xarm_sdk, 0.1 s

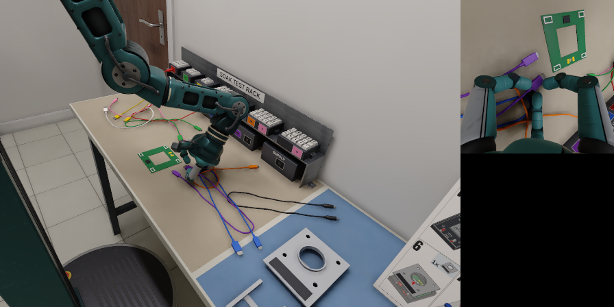R 327 -73 13, -12 50 -86, 74 62 26, 21, tips 0 -19 136, 16 9 137, -16 9 137. Base. Camera -30 -603 554, 56 57 -60, 76 -64 9
arm.set_servo_cartesian([327.1, -73.4, 12.7, 163.4, -26.5, 137.3])
arm.set_gripper_position(121)
arm.move_thumb(0.0, -19.2, 136.2)
arm.move_index(16.1, 9.3, 136.6)
arm.move_middle(-16.2, 9.3, 136.8)
base.move(0.0, 0.0, 0.0)

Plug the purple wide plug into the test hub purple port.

arm.set_servo_cartesian([327.0, -71.4, 4.6, 163.3, -26.6, 137.5])
arm.set_gripper_position(122)
arm.move_thumb(0.0, -19.3, 136.1)
arm.move_index(16.3, 9.3, 136.5)
arm.move_middle(-16.4, 9.3, 136.7)
base.move(0.2, 0.0, 0.0)
